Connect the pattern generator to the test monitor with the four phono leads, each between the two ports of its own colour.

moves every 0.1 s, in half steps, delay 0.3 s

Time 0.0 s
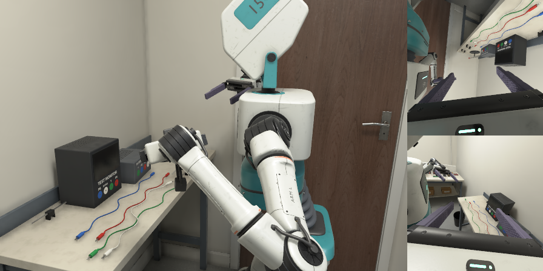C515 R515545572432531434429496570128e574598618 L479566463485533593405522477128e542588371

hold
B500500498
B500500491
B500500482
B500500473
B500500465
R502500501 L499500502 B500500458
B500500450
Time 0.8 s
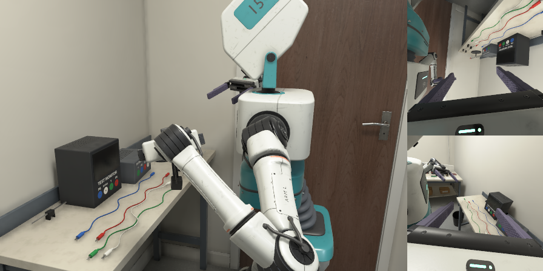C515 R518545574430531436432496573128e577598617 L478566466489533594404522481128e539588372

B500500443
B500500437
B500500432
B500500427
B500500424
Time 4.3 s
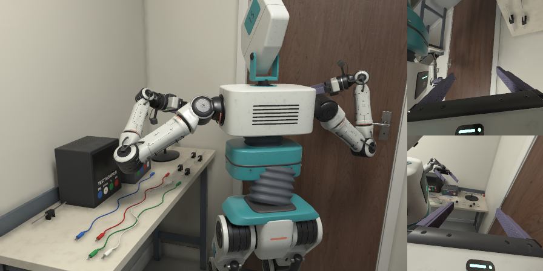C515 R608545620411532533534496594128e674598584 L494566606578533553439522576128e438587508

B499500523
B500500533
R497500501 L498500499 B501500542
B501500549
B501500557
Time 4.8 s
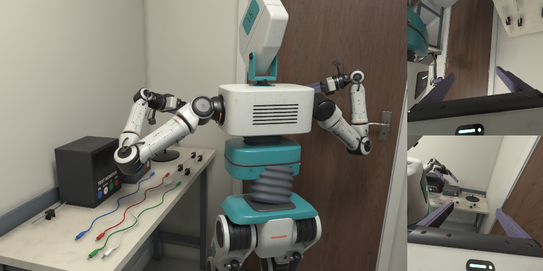C515 R604545623410531529529496596128e672598591 L491566603575533557435522573128e438587506

B500500564
B500500569
L501500498 B500500573
B500500577
R498500499 B500500579
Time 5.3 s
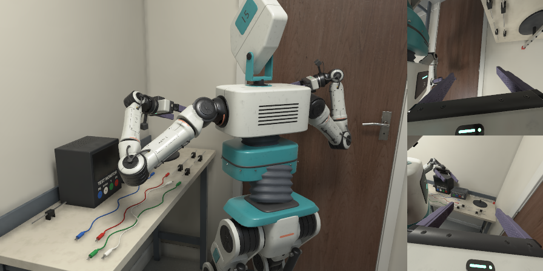C515 R585545630406532509508496600128e660598612 L479566587562533571421522558128e447588483

R498500499 B500500580
B500500580
L500500500 B500500578
B500500575
B500500571
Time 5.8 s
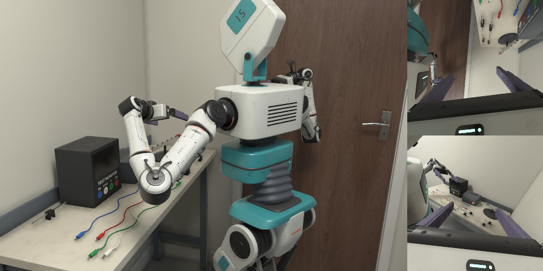C515 R557545634407532480478496598128e634598638 L468566561538533586408522532128e469588452

B500500566
R502500501 B500500559
B500500552
B500500544
B500500536
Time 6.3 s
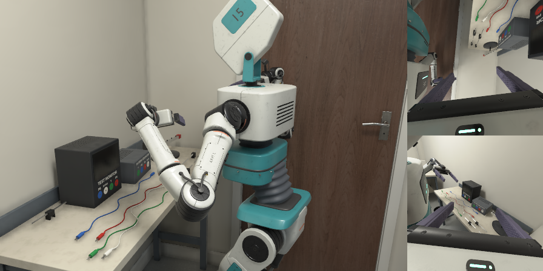C515 R531545629416532456453496588128e604598655 L466566535513533593403522506128e497588431

L499500502 B500500527
R502500501 B500500517
L499500502
hold
hold
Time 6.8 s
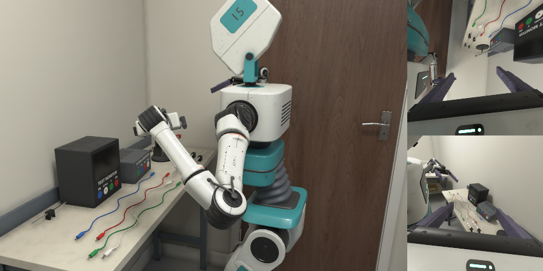C515 R519545625423532445441496580128e585598660 L467566522500533594403522492128e515588422

hold
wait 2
L501496503503500499500
L503488508507500494500
L503480514513500488500
L505470519518502483500
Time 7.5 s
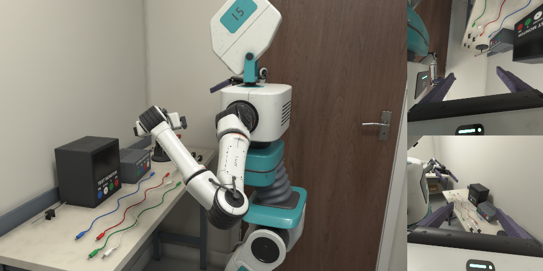C515 R519545624423531444441496580128e584598661 L467566522499533594403522492128e516588421

L506460522522502479500e488512508
L505452526528502474500e487516512
L503442525532504468500e487516512
L501434524535506460500e483516515
L495426522538506455500e481518516
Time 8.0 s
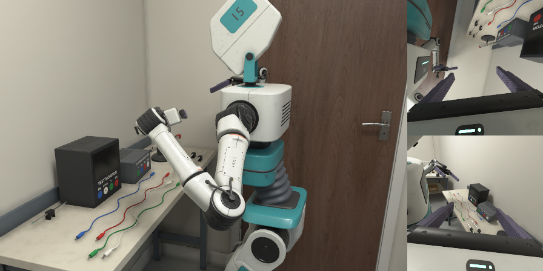C515 R519545624423532444440496580128e584598661 L469558527504518598407537497128e514589422

L488422519540506449500e480520518
L481420514540510443500e477520519
L470422510541512437500e474520522
L458428509539516430500e473520524
L445438508538518423500e470518527
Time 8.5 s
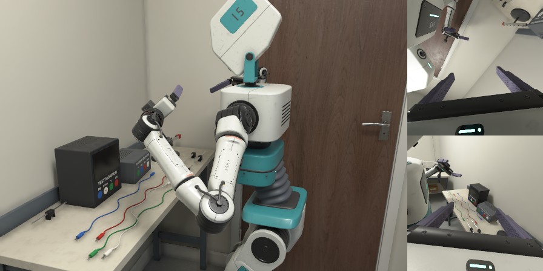C515 R519545624423532444441496580128e584598661 L467538533509479597430569521128e509593426

L435452512536522417500
L425470519532524411500
L416490531527528407500
L413514545521530405500
L415538561516532403500
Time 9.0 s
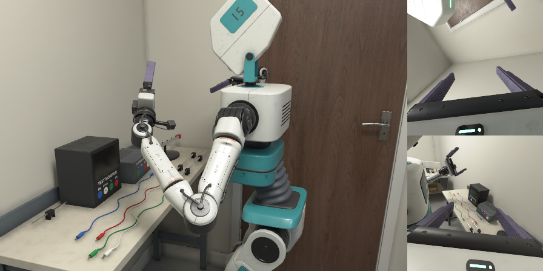C515 R519545624423532444441496580128e584598661 L453521536496443582496582557128e500598433

L425564578510534401500
L438586594503534398500
L456604608496532399500
L478616618487530404500e447492545
L502616622477528413500e441490554
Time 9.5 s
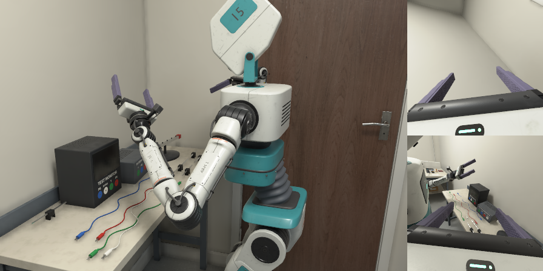C515 R519545624423532445441496580128e584598661 L431531552466447578574536556128e489601442

L525606618471524428500e437482559
L541592607467522443500e436476562
L553580593462520456500e439468566
L563570579458518466500e441462567
L568564566457518474500e444456568
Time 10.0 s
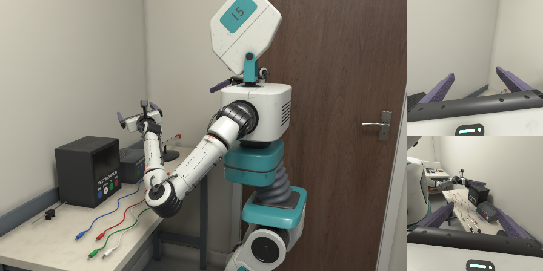C515 R519545624423532445441496580128e584598661 L428558581460487591590476536128e474599455

L570564550454518479500e450452566
L569562532452516485500e455446564
L564560517452512491500e460444557
L558556502452510496500e466442553
L546552488454510501500e473442550
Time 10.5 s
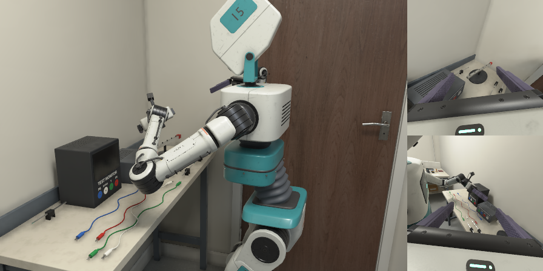C515 R519545624423532444441496580128e584598661 L447579603481538591585460534128e459590474

L536546480455508504500e479444547
L528540473457504504500e483446543
L520532467461502506500e487448538
L512526466467502508500e491456529
L506520468471500508500e494462526
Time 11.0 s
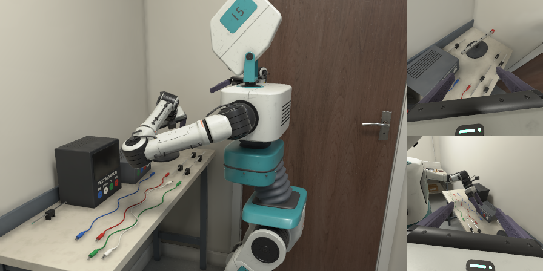C515 R519545624423532444441496580128e584598661 L460593602488573567588476542128e450575488

L503514471474500507500e496464526
L500510474478500506500e497470518
L500506478485500505500e499480513
L500502485490498504500e498484506
L499502491
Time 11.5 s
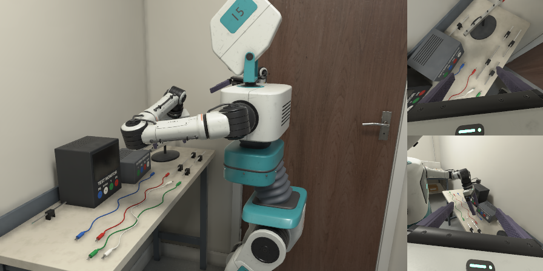C515 R519545624423532444441496580128e584598661 L463599594483587546589493546128e448563496

L500500500497500501500
L500500500
L500500500
hold
R494502500500500500460 L497502501500500500460
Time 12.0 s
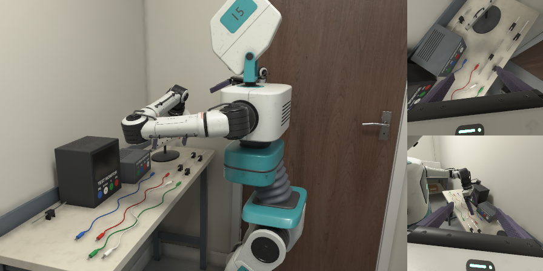C515 R519545624423532444440496580128e584598661 L463600590480591537589500547128e448559498

R476508497501500498460 L494508504500500500460
R449516492502502496460 L489516506500502500460
R415528485502506490460 L486520507
R393534481502510484460 L484522507500502500460
R399532483504512480460 L482522508502504501460
R413528486504512480460 L481524510502504501460
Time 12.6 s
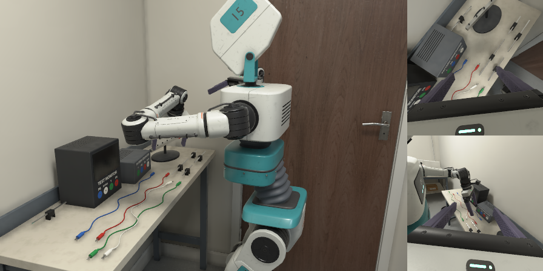C515 R513547624423533445441497580100e584597661 L461602591480591537589500546127e448560498

R421524487503512482460 L484524508500504500471
R430522491502512486478e493408534 L484522508500504500500
R439520495501512487500e455454521 L484520507502504501500
R444516495501510487500e418498510 L484520507502504501500
R444516490501508487500e400512501 L486520507500504500500
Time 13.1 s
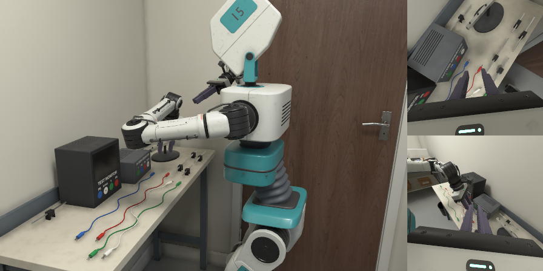C515 R488555618426549453448504585001e586576672 L457608593481591538590500543037e448563497

R424524486500512483500e380506492 L483524510500506500500
R399532483500516474500e354496482 L475532514502506501500
R383536481499516470500 L470538516503506499500
R379540479499518470500 L471540514503508499500
R381540480497518471500 L475534514502508501500
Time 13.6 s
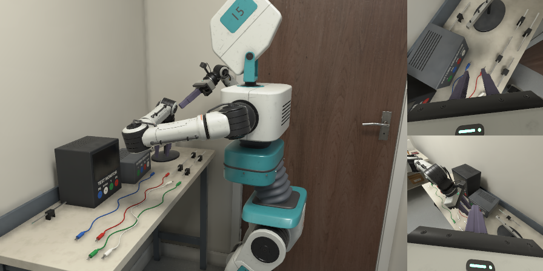C515 R471561616430559460458510590000e563572674 L452614595483590539592501539037e449566496

R383538481496518472500 L476530512
R384546483494518472500 L481524510500502500500
R388556483492518471500 L484520507
R398570485492518473500 L487516506
R408584487491518475500 L489514506
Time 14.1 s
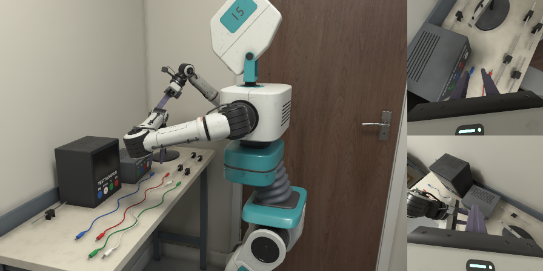C515 R438572610445577468476522595000e527566661 L445624599485590541594500534037e450571496

R423598488491516479500 L493512506502502501500
R438606492493512486500 L497508503
R458590496496508494500 L496504500
R473564498498504499500
R485536500 L499500502
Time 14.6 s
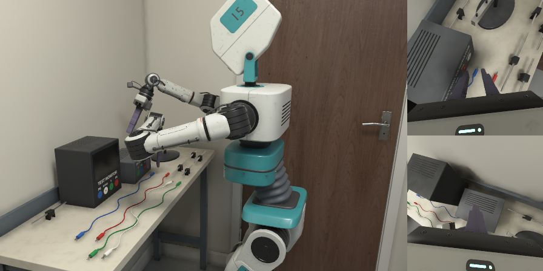C515 R412592605463588469498532595000e506561639 L441628601486590542595500533037e450573498

R496514500
R499502502
hold
L500500500500500500494
R500500500 L501512503500506500500
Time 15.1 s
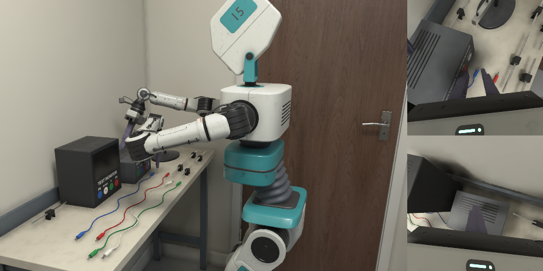C515 R406607604465588469502534594000e503563632 L441629601486590542595500532037e451573497

L501526507500516500500
L501538507500518500500
L500540504500514500500
L499532502499508502500
L500518500
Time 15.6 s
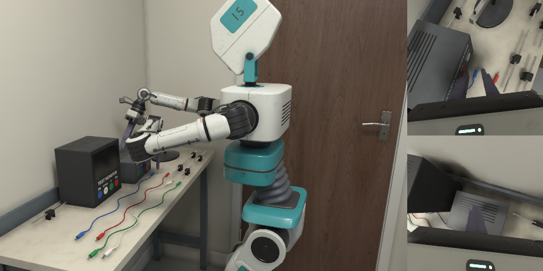C515 R406607604464588469502534594000e503564632 L441632602488590543596500527037e451574498

L500508500
hold
hold
L500502500500500500469
hold
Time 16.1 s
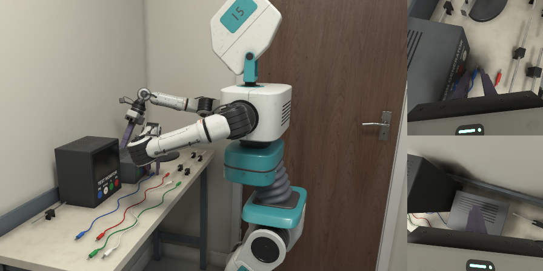C515 R406607604464588469502534594000e503564632 L441638602491590543598500520031e452577498

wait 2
L498502499
hold
R500502500 L498496499500498500500
R500510500 L498476499500492500500
R499518502 L501456498500482500500e491476501
R499528502 L507452492500464500500
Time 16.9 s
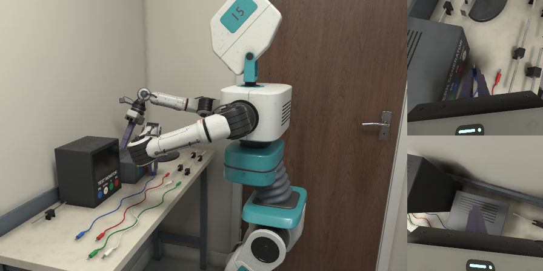C515 R406607604464588469502534594000e503564632 L441638602491590543598500520011e452577498

R500532500501500498500 L512458487500446500500
R504522502 L516466481500438500500
R506510502502500496500 L521474476500436500500
R509514504 L525484471500436500500
R511518505502500494500 L525492469499436497500
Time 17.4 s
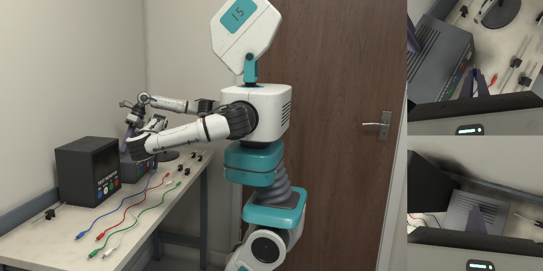C515 R406613604465588469503534594000e503566632 L442629601480590540589500545011e451573499

R513520505 L522498468499438497500e512508535
R515520506501500492500 L512508470500440500500e512510533
L490526483500446500500e515516532
L471534497500456500500e515516528
L466522504500476500500
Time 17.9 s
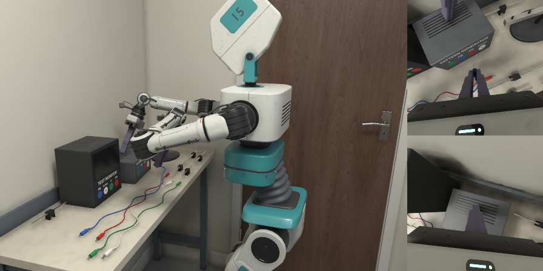C515 R406613604465589470502533594000e503566632 L448625593461590521548500588011e453575507

L472508504500494500500
L483502504
L490500503
hold
L497500501
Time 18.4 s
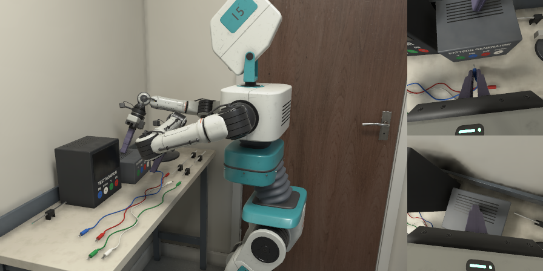C515 R407613604466589470502533594000e503566632 L443630591456590508518500598011e455577513

hold
hold
L492500503
L484500507
L482500508
L483500506
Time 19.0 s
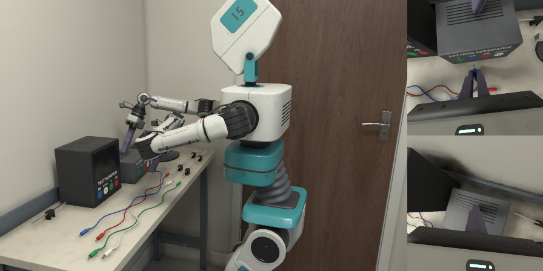C515 R407613604466589470502533594000e503566632 L442630591456590508519500598011e455577512

L485498505
L486498503
L486498503501500503500
L483498504
L481496505500500504500
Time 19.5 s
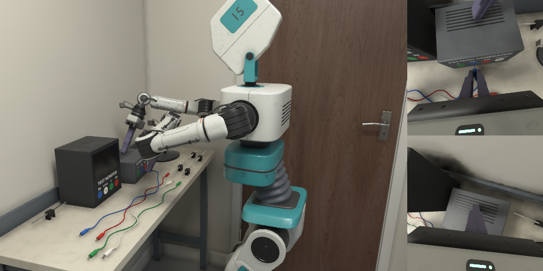C515 R407613604466589470502533594000e503566632 L437630592457590508519500598011e455577513

L481494505502500505500
L478494506
L474492507501500507500
L475492507
L475492507503500508500
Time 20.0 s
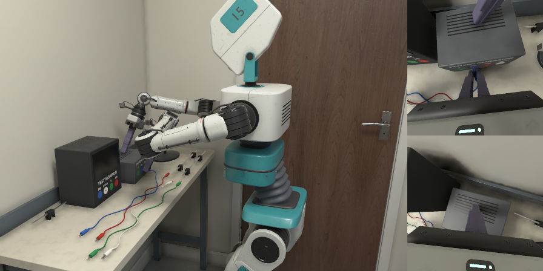C515 R407613604465589470502533594000e503566632 L435630592456589508519500598011e455576513

L474490507
hold
L473490508
hold
L473490508504500510500
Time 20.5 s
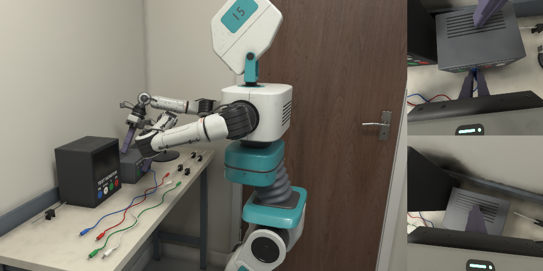C515 R407613605466589470503533594000e503566632 L434630593457590508519501598011e455576513

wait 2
L481494505504498506500
L490496504503498503500
L497500503502500501500
L501502503
L504502502
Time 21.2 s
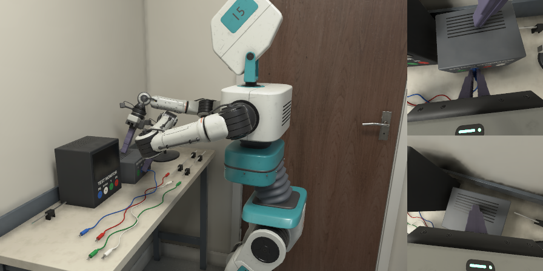C515 R407613605466589470503533594000e503566632 L434630593457590508519501598011e455576513

L504502502501500498500
hold
hold
L504504502498500499510
hold
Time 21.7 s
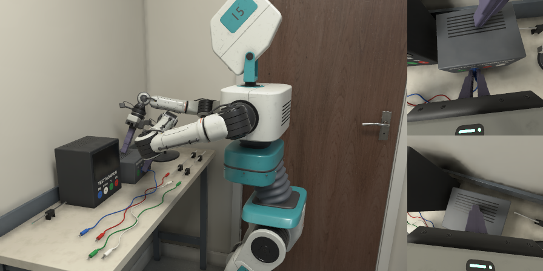C515 R407613605466589470503533594000e503566632 L434630593456590508518500598011e455576513

hold
L504502502501502498500
L503498499
L510480497
L516462498500502500500e493480501
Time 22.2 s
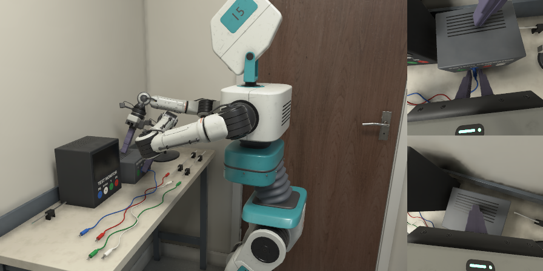C515 R407613605466589470503533594000e503566632 L434630593456590508518500598021e455576513

L523462501500522500500e488480487
L524476503498546499500e484484465
L524486505498556499500
L523494507500558500500
L521498506501560498500
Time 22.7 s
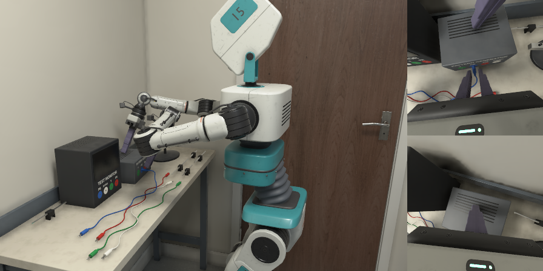C515 R407613605466589470503533594000e503566632 L438624593457590512526500597021e454574512

L521502506499560497500
L520504508498560499500
L520504508500560500500
L521504506500560500500
L521506506500560500500e496494477
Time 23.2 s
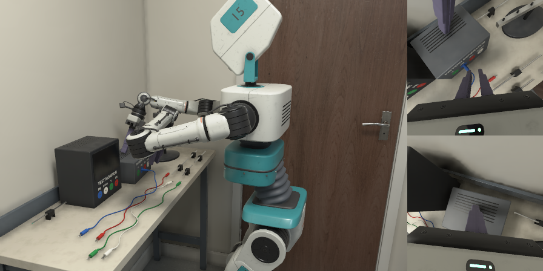C515 R407613605466589470503533594000e503566632 L444622594470590532573500568021e450572500

L519510508500560500500e496490483
L517510507500560500500e499496493
L519510508500560500500
L520512508500558500500
L525520508500544500500
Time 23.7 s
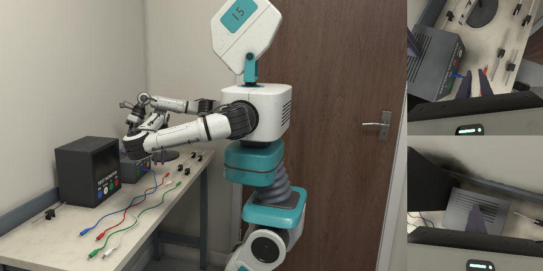C515 R407613605466589470503533594000e503566632 L450623596492590543598500518021e449571493

L527526509500526500500
L519522506498512499500
L509512504
hold
hold
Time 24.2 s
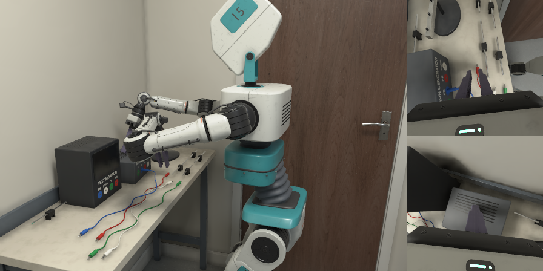C515 R407613605466589470503533594000e503566632 L456627598511590543597500476021e450573495

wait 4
L497502501
hold
hold
hold
L500516504
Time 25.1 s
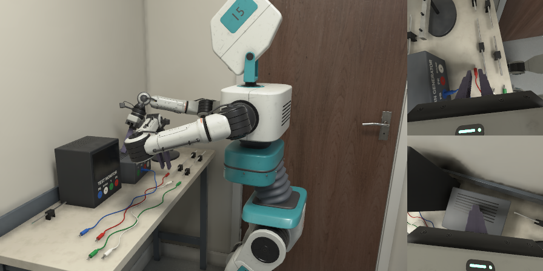C515 R407613605466589470503533594000e503566632 L458629598512590542596500473021e450574496

L501534507502500501500
L501542507
L500540504
L498530504
L499518502
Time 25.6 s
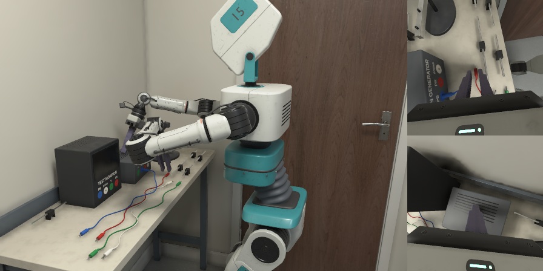C515 R407613605466589470503533594000e503566632 L458633599512590542596500473021e451575496

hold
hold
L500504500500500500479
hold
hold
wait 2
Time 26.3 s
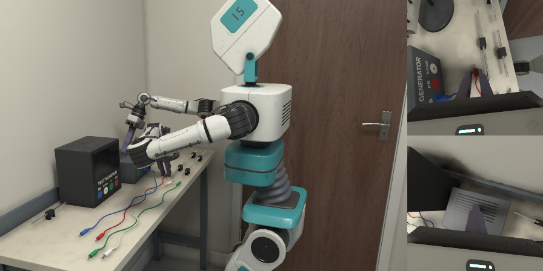C515 R407613605466589470503533594000e503566632 L458638600512590542596500473021e452578496

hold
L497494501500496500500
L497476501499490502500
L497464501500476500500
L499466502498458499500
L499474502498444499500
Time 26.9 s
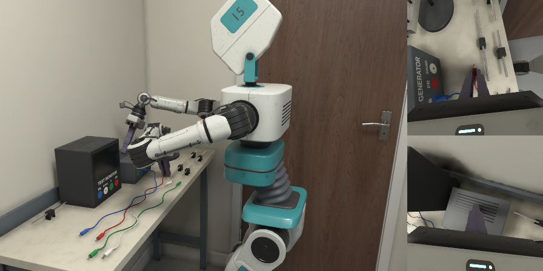C515 R407613605466589470503533594000e503566632 L458638600511590543597500474011e452578496

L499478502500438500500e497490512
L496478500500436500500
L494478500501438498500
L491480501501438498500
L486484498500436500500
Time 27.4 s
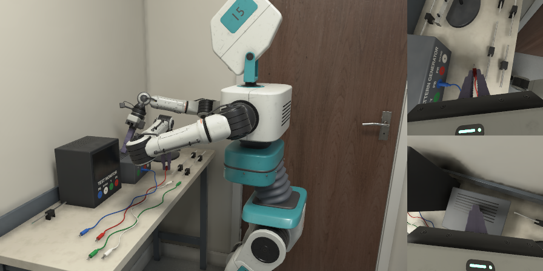C515 R407613605466589470503533594000e503566632 L458630600493590543599501515011e451576497

L481490499500436500500
L478498500500438500500
L478508500500438500500
L481514503500438500500
L479518504500440500500e523506550
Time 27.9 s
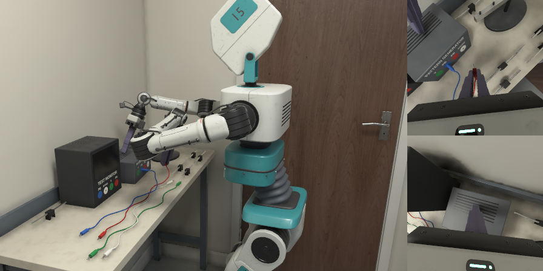C515 R407613605466589470503533594000e503566632 L455625600472590534577500563011e453576507

L474524507500446500500e522504546
L470522505500462500500e516504530
L470514505500482500500
L476506505
L485502505
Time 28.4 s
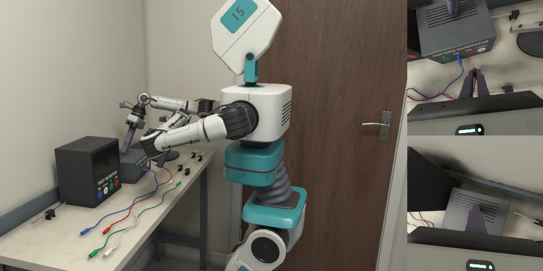C515 R407613605466589470503533594000e503566632 L449628600458590511526500597011e459578521

L492500503
hold
hold
hold
L497502501500500496500
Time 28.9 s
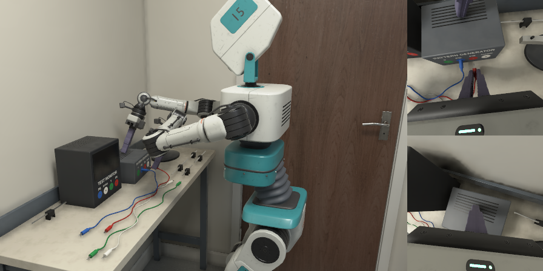C515 R407613605466589470503533594000e503566632 L443630601457590507518500598011e460578523

L497502503500500489500
L495500502499500487500
L493500501497500486500
L495500502498502488500
L497500501499500491500
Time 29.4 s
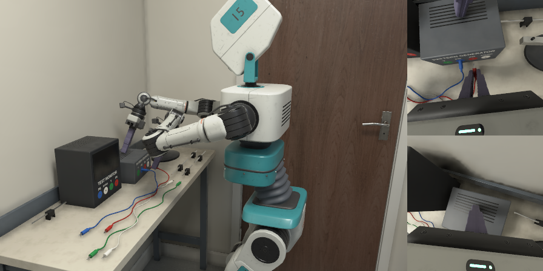C515 R407613605466589470503533594000e503566632 L443630601462592507518499598011e459577522

hold
L499502502
hold
hold
L497500501498502499500
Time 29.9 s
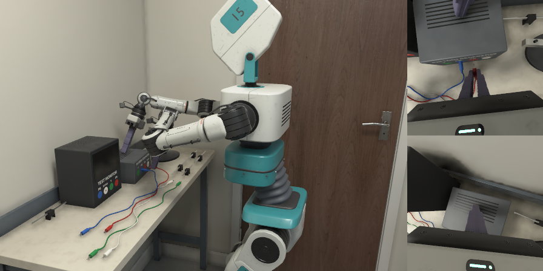C515 R407613605466589470503533594000e503566632 L442630601469595506518499598011e459577523

L495500502
L488502504
L483502504
L485500505
L486500503499500502500
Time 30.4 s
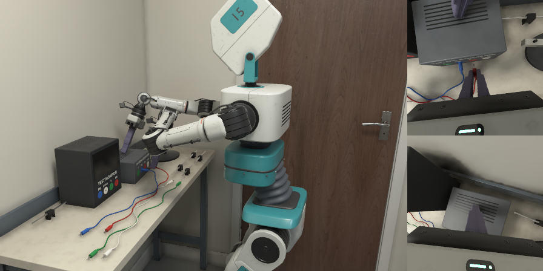C515 R407613605466589470503533594000e503566632 L442630602469595506519500598011e459576523

L484500502
L481498505501500503500
L480498507503500503500
L480496507502500505500
L477496508501500507500
